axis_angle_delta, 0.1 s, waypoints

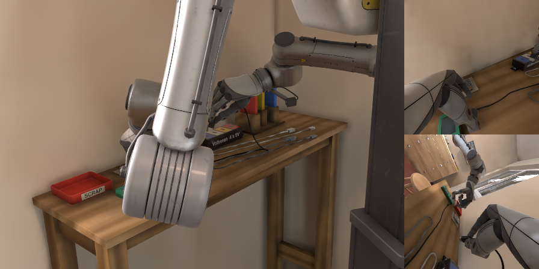R 568 159 103, 32 59 -74, -48 77 41, 0, tips 17 41 133, 18 58 133, 7 49 67, -11 47 60. L 426 329 46, 17 -30 -94, -85 -52 1, 15, tips 16 -29 122, 18 -73 123, 7 -47 80, -11 -44 71. Base. Camera -573 415 449, 93 -18 -31, -21 -98 -4

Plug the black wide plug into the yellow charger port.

right position: 7.4 -4.0 -0.2; rotation: -0.80 -0.57 0.18 16.2; thumb: 0.4 3.1 -1.5; index: 0.6 -2.9 -1.7; middle: 0.0 0.0 0.0; ring: 0.0 0.0 0.0
left position: 0.3 0.4 -0.6; rotation: 0.95 0.30 0.00 3.3; gripper: 1.5; thumb: 0.0 -0.1 0.0; index: 0.0 0.1 0.0; middle: 0.0 0.0 0.0; ring: 0.0 0.0 0.0
base: 0.0 0.0 -0.1
